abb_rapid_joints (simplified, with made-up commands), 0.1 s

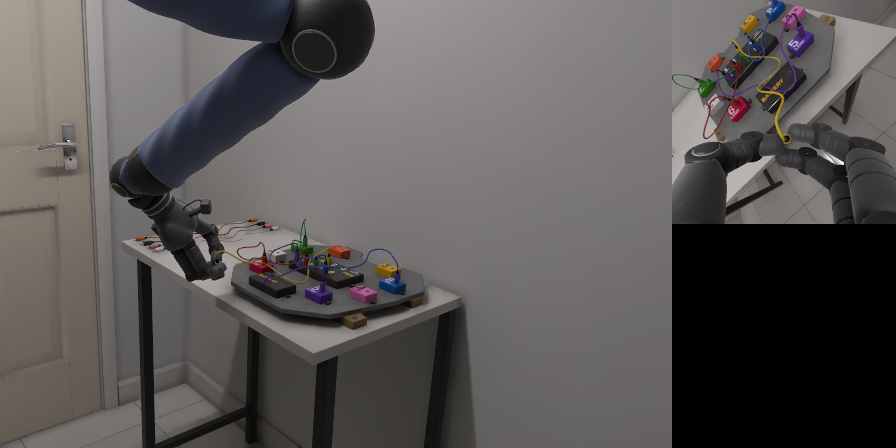R joints 54 70 -115 132 17 -80 -121, 509 -410 907, 56 -32 -76, -81 -38 -44, 0, tips 0 -11 158, 15 13 161, -15 1 156. Torso joints 913. Base. Camera -452 -1096 1335, 88 39 -27, 42 -91 6
MoveAbsJ [54.4,69.9,-115.2,132.3,17.3,-79.8,-120.9], v10, fine, tool0;
g_MoveTo 0.0;
Set_thumb [0.0,-10.6,157.6];
Set_index [15.2,13.5,160.7];
Set_middle [-15.2,1.0,156.4];
Set_torso [913.2];
Set_base [0.0,0.0,0.0];

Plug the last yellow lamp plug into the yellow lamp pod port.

MoveAbsJ [48.3,73.4,-104.4,133.4,5.4,-76.1,-114.0], v500, fine, tool0;
Set_thumb [0.0,1.4,150.6];
Set_index [15.2,-4.5,150.7];
Set_middle [-15.2,-3.1,153.4];
Set_base [-0.1,0.0,0.0];
